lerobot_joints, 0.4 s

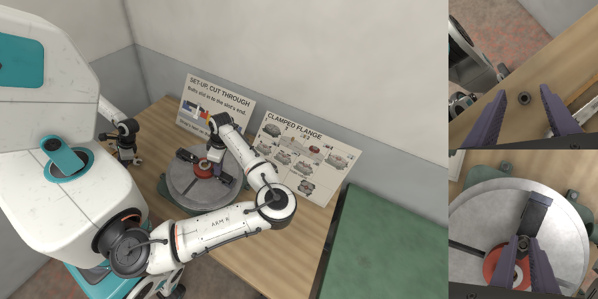R joints 104 39 -98 106 100 -88 138, 437 -155 167, 0 0 -100, -95 -32 0, 18. L joints 94 51 -115 135 -84 86 56, 208 236 52, -36 18 -91, 44 90 1, 54. Torso joints 371. Base. Camera 59 -430 862, 53 36 -77, 61 -79 6
{"right_j1.pos": 103.9, "right_j2.pos": 38.8, "right_j3.pos": -98.2, "right_j4.pos": 105.9, "right_j5.pos": 100.4, "right_j6.pos": -87.8, "right_j7.pos": 137.6, "right_grip.pos": 14, "left_j1.pos": 94.1, "left_j2.pos": 51.1, "left_j3.pos": -115.3, "left_j4.pos": 134.8, "left_j5.pos": -83.9, "left_j6.pos": 86.0, "left_j7.pos": 55.6, "left_grip.pos": 42, "t1.pos": 371.5, "forward.pos": 0.0, "left.pos": 0.0, "turn_left.pos": 0.0}

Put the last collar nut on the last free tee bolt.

{"right_j1.pos": 104.0, "right_j2.pos": 38.9, "right_j3.pos": -98.5, "right_j4.pos": 106.1, "right_j5.pos": 100.4, "right_j6.pos": -87.5, "right_j7.pos": 149.5, "right_grip.pos": 23, "left_j1.pos": 94.1, "left_j2.pos": 51.1, "left_j3.pos": -115.4, "left_j4.pos": 134.8, "left_j5.pos": -83.9, "left_j6.pos": 86.0, "left_j7.pos": 55.6, "left_grip.pos": 42, "t1.pos": 371.4, "forward.pos": -0.2, "left.pos": 0.0, "turn_left.pos": 0.0}
